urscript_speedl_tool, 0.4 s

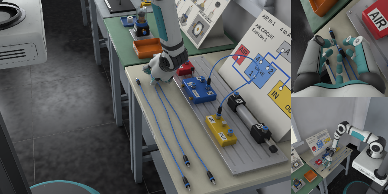R 47 737 1043, -20 73 65, 21 68 -70, 40, tips 0 -27 146, 26 -9 146, 17 23 147, -17 23 147, -27 -8 146. Base. Camera 771, 0 64 77, 100 0 0

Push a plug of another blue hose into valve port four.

speedl(in_tool([0.018, 0.008, 0.011, 0.00, 0.00, 0.00]), a=5)
rq_move(191)
set_thumb([0.000, 0.000, 0.000])
set_index([0.000, 0.000, 0.000])
set_middle([0.000, 0.000, 0.000])
set_ring([0.000, 0.000, 0.000])
set_little([0.000, 0.000, 0.000])
set_base([0.000, 0.000, 0.000])
